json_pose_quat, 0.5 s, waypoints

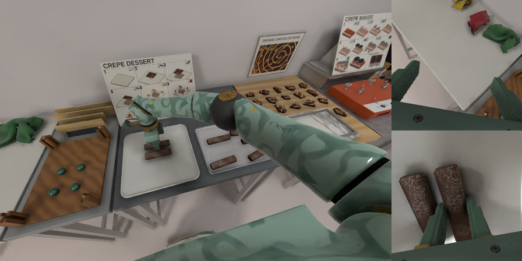R 516 55 30, 0 0 -100, 100 0 0, 28. L 240 641 372, 58 50 -65, 65 -76 -1, 102. Base. Head -15 50. Camera 127 -20 549, 62 -17 -77, -26 -97 0
{"right": {"position": [0.516, 0.055, 0.030], "rotation": [0.000, -0.708, -0.707, 0.003], "gripper": 0.028}, "left": {"position": [0.240, 0.641, 0.372], "rotation": [0.149, -0.853, -0.310, -0.394], "gripper": 0.102}, "base": [0.000, 0.000, 0.000], "head": [-0.262, 0.873]}

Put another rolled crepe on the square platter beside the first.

{"right": {"position": [0.517, 0.055, 0.024], "rotation": [-0.001, -0.707, -0.707, 0.002], "gripper": 0.033}, "left": {"position": [0.240, 0.642, 0.372]}}
